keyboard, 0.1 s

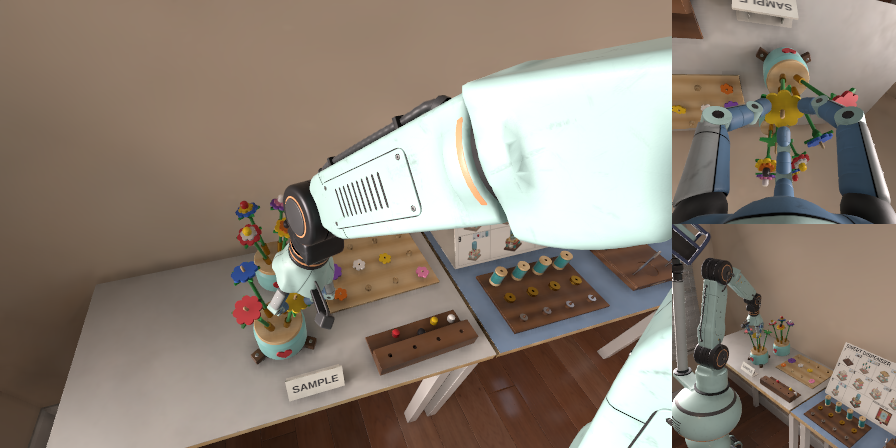R -74 495 304, -23 96 13, -96 -25 12, 36, tips 0 -25 146, 23 13 146, -24 13 146. Base. Head -16 46. Camera 1533, 0 72 70, 100 0 0

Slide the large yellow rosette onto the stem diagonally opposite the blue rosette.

> x1 thumb 0 -11 2 index 11 6 2 middle -11 6 2
